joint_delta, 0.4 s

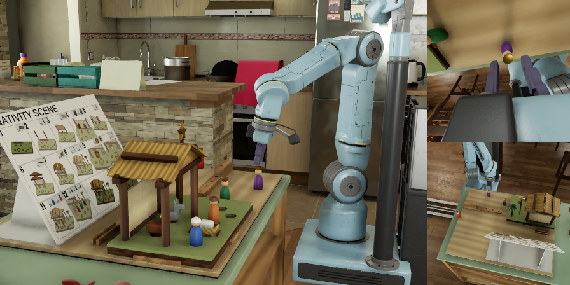R joints -20 -8 26 124 -22 65 30, 289 221 102, 17 0 -98, 0 -100 0, 35. Torso joints 387. Base. Camera -1 1565 446, 29 -93 -21, -95 -30 0

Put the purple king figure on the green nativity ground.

R501501499507500492502500 B500500500
